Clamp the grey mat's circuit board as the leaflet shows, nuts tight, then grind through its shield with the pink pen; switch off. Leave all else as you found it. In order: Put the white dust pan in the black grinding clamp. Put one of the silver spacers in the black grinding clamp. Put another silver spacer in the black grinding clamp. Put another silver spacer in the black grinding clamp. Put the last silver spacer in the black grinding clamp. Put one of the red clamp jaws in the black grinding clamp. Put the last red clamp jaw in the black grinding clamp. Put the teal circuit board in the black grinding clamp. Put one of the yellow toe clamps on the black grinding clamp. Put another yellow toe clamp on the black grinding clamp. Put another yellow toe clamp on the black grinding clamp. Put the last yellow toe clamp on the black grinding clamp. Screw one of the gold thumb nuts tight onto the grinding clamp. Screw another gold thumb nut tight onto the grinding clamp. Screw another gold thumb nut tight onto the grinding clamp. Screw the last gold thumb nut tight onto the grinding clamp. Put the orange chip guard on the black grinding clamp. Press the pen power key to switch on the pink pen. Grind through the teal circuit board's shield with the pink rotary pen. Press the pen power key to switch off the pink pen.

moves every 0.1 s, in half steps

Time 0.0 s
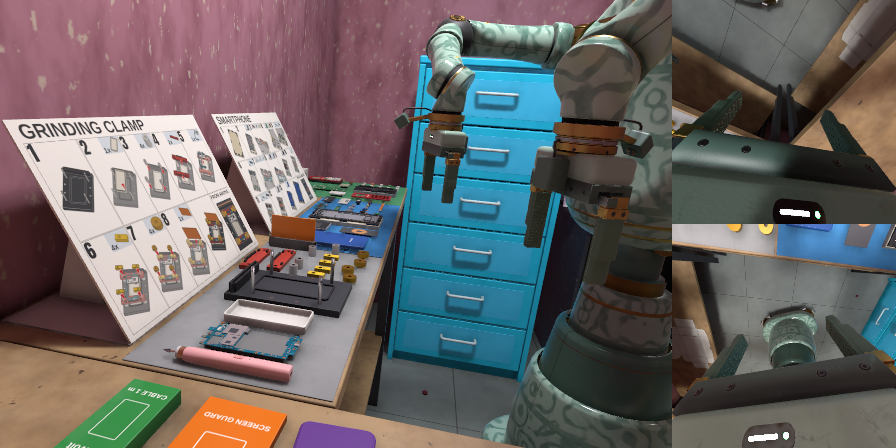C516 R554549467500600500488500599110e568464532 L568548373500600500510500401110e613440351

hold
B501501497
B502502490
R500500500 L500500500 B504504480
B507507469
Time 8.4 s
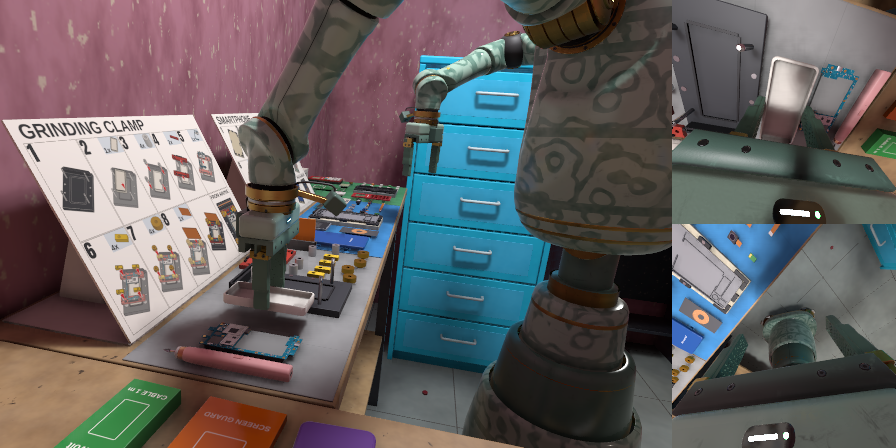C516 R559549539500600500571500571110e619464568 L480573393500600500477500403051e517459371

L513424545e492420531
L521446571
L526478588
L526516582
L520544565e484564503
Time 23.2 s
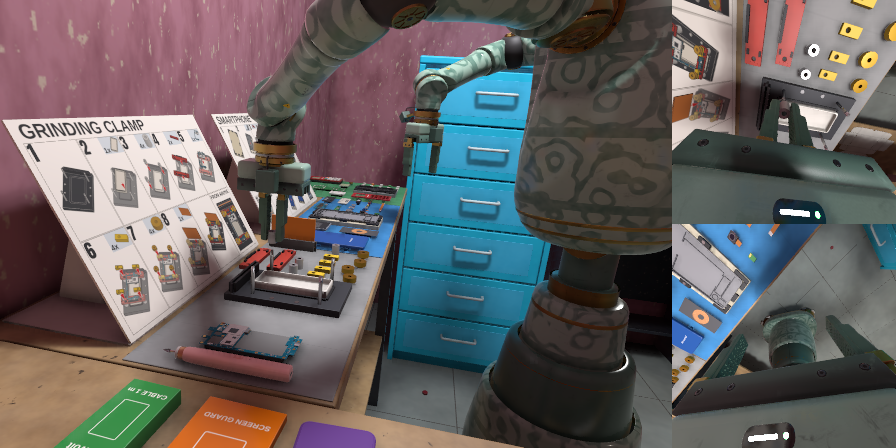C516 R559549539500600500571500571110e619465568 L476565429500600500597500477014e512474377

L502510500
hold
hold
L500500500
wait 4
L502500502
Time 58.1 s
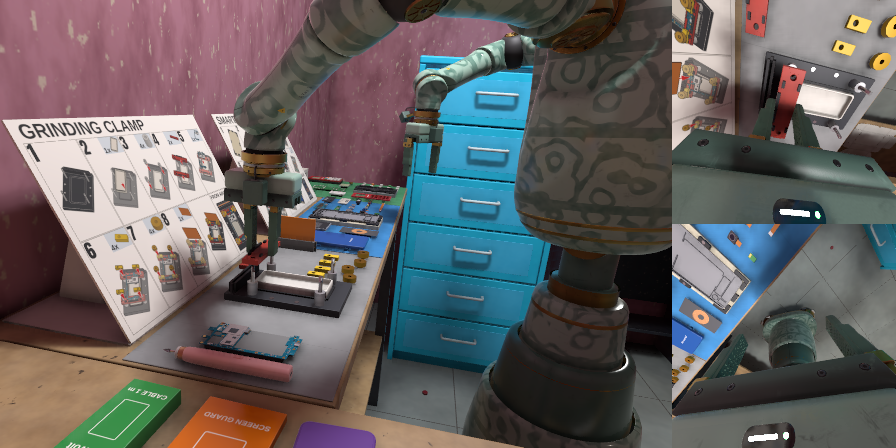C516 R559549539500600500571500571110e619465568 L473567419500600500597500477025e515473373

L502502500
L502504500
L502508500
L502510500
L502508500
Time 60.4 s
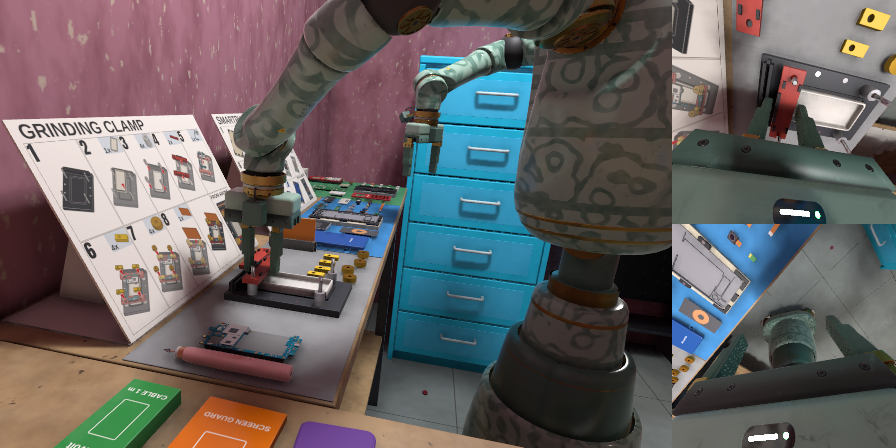C516 R559549539500600500571500571110e619465568 L473575419500600500597500476033e513476377

L502484500
L500468504
L494458526
L488458553
L481472579e471504546
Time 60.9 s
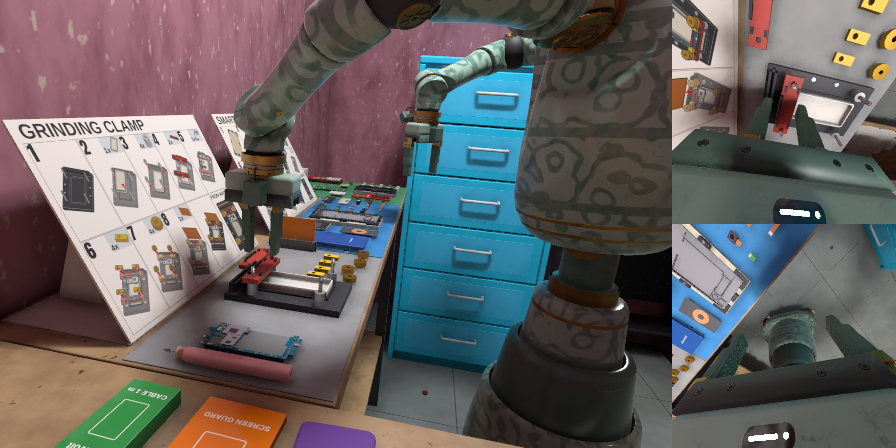C516 R559549539500600500571500571110e619465568 L472567424500600500597500476033e513474377

L479490598e463512569
L475504606
L479518602
L485530575
L491540549
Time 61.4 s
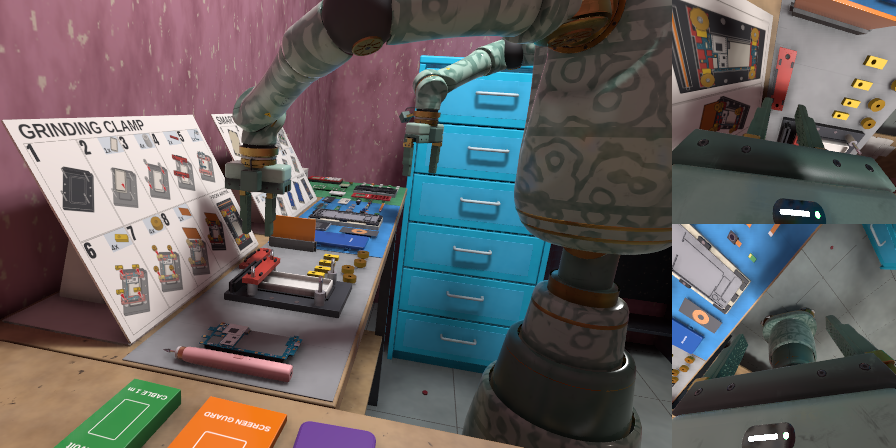C516 R559549539500600500571500571110e619465568 L467569450501600500597499476033e504480398

L495536522
L498524506
hold
hold
hold
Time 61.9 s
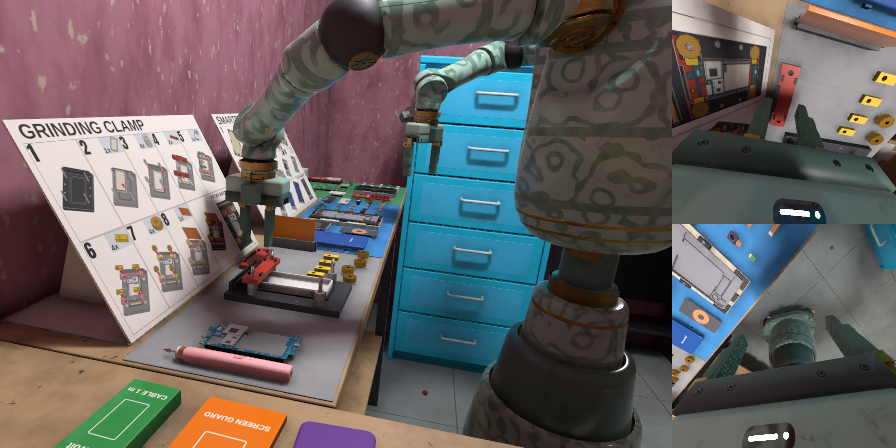C516 R559549539500600500571500571110e619465568 L466575453500600500597500477033e503484402

L500500498
hold
hold
hold
L500516500
L500530500500498502500
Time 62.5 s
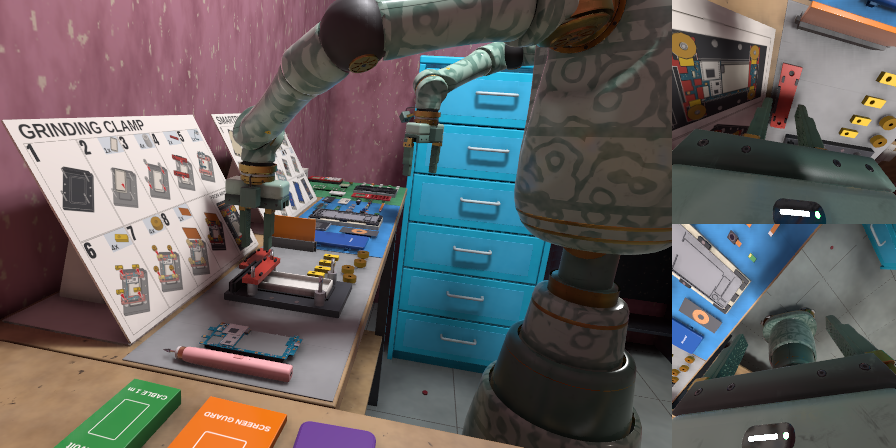C516 R559549539500600500571500571110e619465568 L466577452500600500597500477033e504484403

L500532498
L500524498
L500516500
L500510502
hold
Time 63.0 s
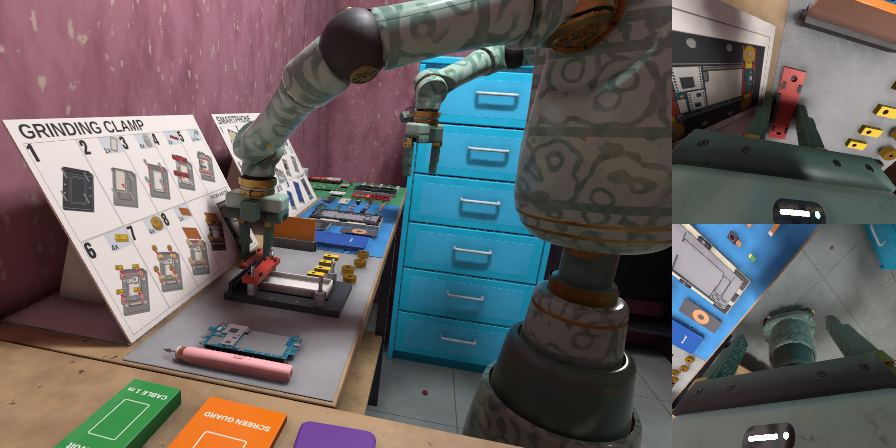C516 R559549539500600500571500571110e619465568 L466583452500600500597500477033e504488405

hold
L502498498500500500487
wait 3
L500498500500500500492
hold
hold
L500492500500496500500
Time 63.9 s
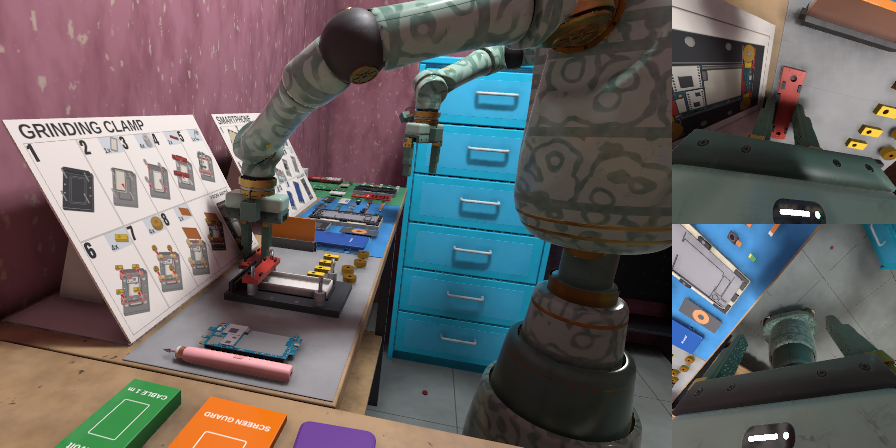C516 R559549539500600500571500571110e619465568 L466583452500600500597500477025e504488405

L502482498500488500500
L506472494500470500500
L509464491502450500500
L515460483500434500500
L522462474500426500500
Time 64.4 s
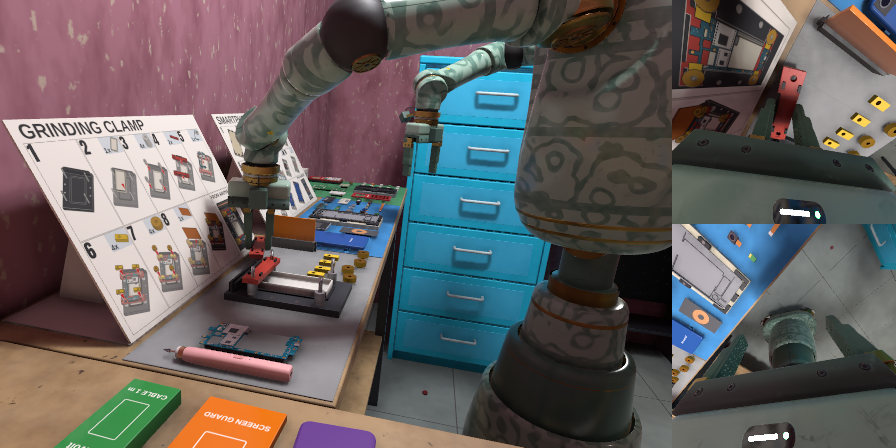C516 R559549539500600500571500571110e619465568 L467575450499600500599501513025e504484399

L528466468500422500500
L532470466500422498500
L534474464500420498500
L534478464500420500500
L534480464500422498500
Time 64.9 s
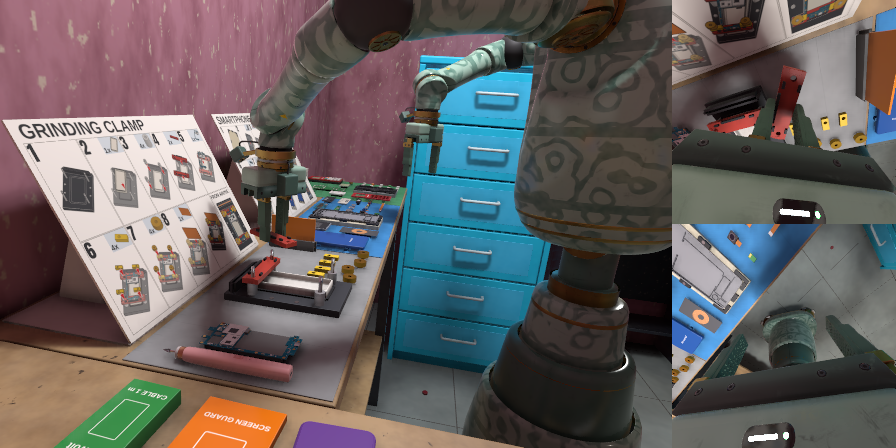C516 R559549539500600500571500571110e619465568 L476567441499600500564500577025e508479385

L533482462500422498500
L533484462500420498500
L535484460500420500500
L535486460500422500500
L535488460500422500500
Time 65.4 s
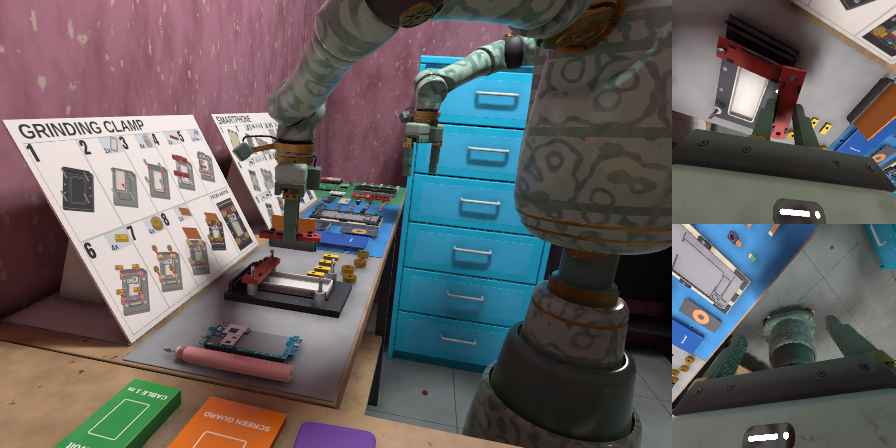C516 R559549539500600500571500571110e619465568 L485563430500600500496500600025e515473374

L535492462500420498500
L535492462500420498500
L535494460500422500500
L537498459500422500500
Re500498500 L537502459500420498500e530484470
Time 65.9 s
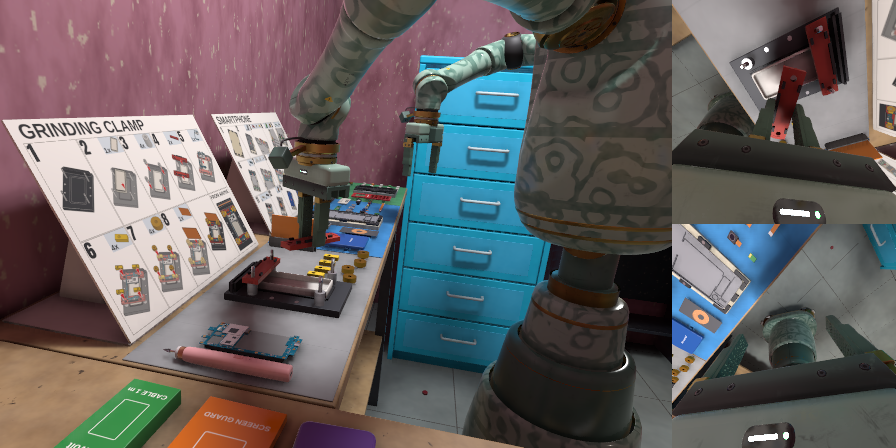C516 R559549539500600500571500571110e619465568 L494562419499600500429499571025e522467365

L533506462500422498500
L526512470500434500500
L519518479500448500500
L509520489500470500500
L504518496
